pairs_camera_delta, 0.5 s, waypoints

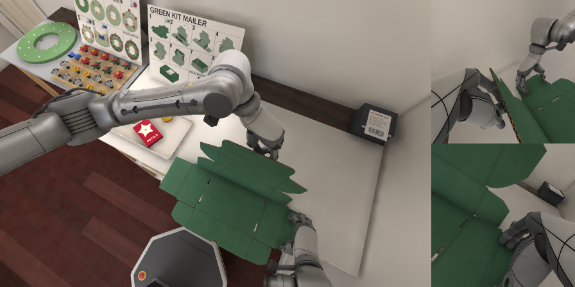R 236 292 635, -6 31 95, 47 -83 30, 75, tips 11 4 133, 25 96 136, 8 94 134, -11 97 131. L 111 28 520, -2 52 86, -88 -41 23, 0, tips 23 -70 124, 24 -77 134, 5 -46 131, -11 -65 131. Base. Camera 728, -4 -41 -91

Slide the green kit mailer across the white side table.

R: position x=+0 y=+5 z=+7 rotation rx=-1.1 ry=-0.5 rz=+0.4 grip=-2 thumb thumb_x=+0 thumb_y=+3 thumb_z=+1 index index_x=+0 index_y=+0 index_z=-1 middle middle_x=-1 middle_y=+1 middle_z=+1 ring ring_x=+0 ring_y=+0 ring_z=+0 | L: position x=+3 y=+109 z=+47 rotation rx=-0.9 ry=-0.4 rz=+0.8 thumb thumb_x=-1 thumb_y=+3 thumb_z=+2 index index_x=+0 index_y=+2 index_z=+0 middle middle_x=+1 middle_y=-3 middle_z=+2 ring ring_x=+0 ring_y=+2 ring_z=+0 | base forward=+0 left=+0 turn_left=+0.0
